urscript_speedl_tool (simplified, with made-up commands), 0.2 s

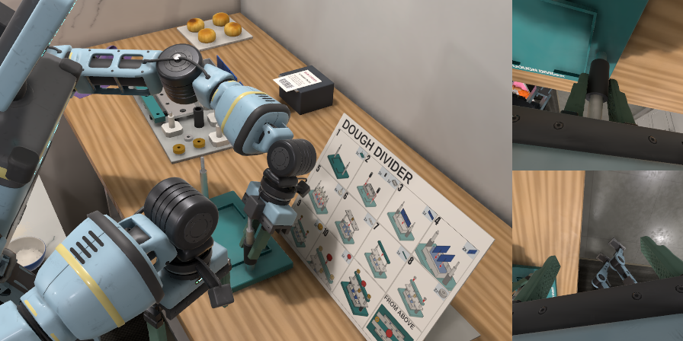R -97 731 593, 0 100 0, -65 0 -76, 110. L -20 893 909, -38 90 -21, 48 0 -87, 26. Base. Camera 1789, -1 61 79, 100 1 0

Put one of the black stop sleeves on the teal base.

right: speedl(in_tool([0.000, 0.000, 0.000, 0.00, 0.00, 0.00]), a=5)
right: rq_move(0)
left: speedl(in_tool([0.026, 0.001, 0.059, 0.00, 0.00, 0.00]), a=5)
left: rq_move(254)
set_base([0.000, 0.000, 0.00])
